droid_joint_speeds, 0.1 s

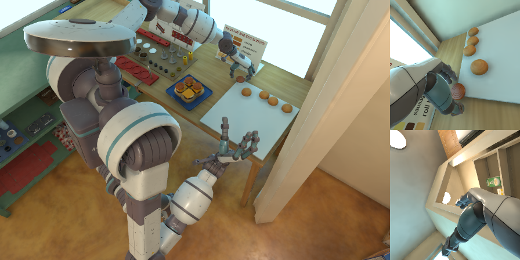R joints -19 18 -1 135 38 63 50, 325 -287 1250, 48 34 81, -7 -91 42, 119, tips 21 -14 152, 30 130 154, 6 130 154. L joints 103 31 -127 76 110 -22 -12, 805 124 880, -4 3 -100, -69 72 5, 72, tips 21 -12 153, 34 -104 155, 9 -104 154. Torso joints 548. Base. Camera -79 -601 1998, 32 45 -83, 77 -64 -5

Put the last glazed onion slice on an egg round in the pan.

[-0.01, 0.00, 0.00, -0.01, 0.00, 0.01, 0.01, 0.00, 0.000, 0.000, 0.000, 0.000, 0.000, 0.000, 0.000, 0.000, 0.000, 0.42, -0.36, -0.92, 0.15, -0.18, 0.66, 1.14, 0.42, 0.000, 0.023, 0.000, 0.000, -0.011, 0.000, 0.000, -0.012, 0.000, 0.005, 0.000, 0.000, 0.00]
